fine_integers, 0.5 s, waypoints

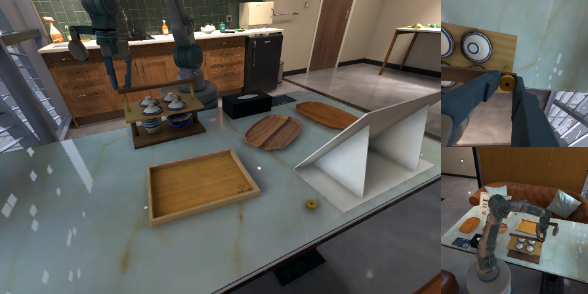R 194 -455 969, -5 -9 -99, -48 -87 10, 26. Base. Camera 988 -703 1187, -60 57 -56, 71 71 -3
19380,-45464,96895,29462,-7633,-344,2629,0,0,0

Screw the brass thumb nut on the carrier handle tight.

18955,-45041,96695,27439,-13255,-755,10,23,-30,0
